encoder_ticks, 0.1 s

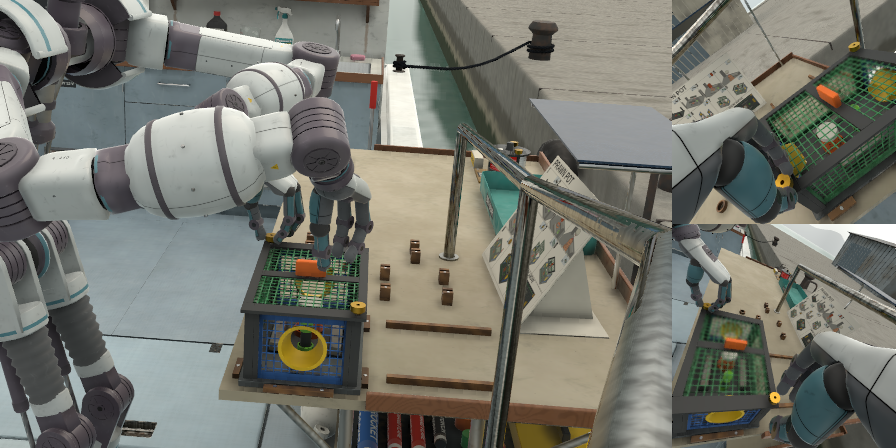R joints 76 55 -50 78 106 -86 -52, 721 -377 1155, -7 6 -100, 31 95 4, 30, tips 21 33 153, 30 83 155, 6 83 154. L joints 93 27 -95 129 43 -98 106, 515 -55 1049, 0 -2 -100, -100 -9 0, 16, tips 22 -39 153, 30 -75 154, 5 -75 154. Torso joints 551. Base. Camera 1020 -1632 1659, -22 92 -33, 97 25 6
2917,2674,1479,2933,3257,1074,1461,30,21,33,153,30,83,155,6,83,154,3100,2356,964,3511,2537,939,3251,16,22,-39,153,30,-75,154,5,-75,154,551,0,0,2048

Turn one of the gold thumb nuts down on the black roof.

2962,2651,1415,2919,3273,1079,1420,31,22,32,153,30,84,155,6,84,154,3099,2357,963,3510,2536,941,3250,1,23,-51,149,30,-67,152,6,-71,152,552,0,0,2048
